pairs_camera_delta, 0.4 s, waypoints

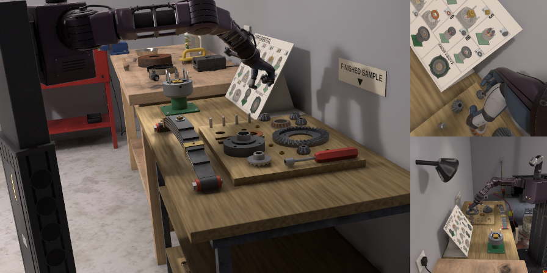R 196 -164 1706, 7 95 31, 86 -21 47, 31, tips 13 10 91, 13 69 92, 5 36 63, -8 34 56, -18 33 51. Base. Camera 514, -7 -95 -31

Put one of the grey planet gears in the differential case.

position x=+8 y=+64 z=+17 rotation rx=+0.0 ry=+0.9 rz=+0.3 grip=-1 thumb thumb_x=+0 thumb_y=+0 thumb_z=-1 index index_x=+0 index_y=+0 index_z=+0 middle middle_x=-1 middle_y=+0 middle_z=+0 ring ring_x=-1 ring_y=+0 ring_z=+0 little little_x=+1 little_y=+0 little_z=-1 | base forward=+0 left=+0 turn_left=+0.0
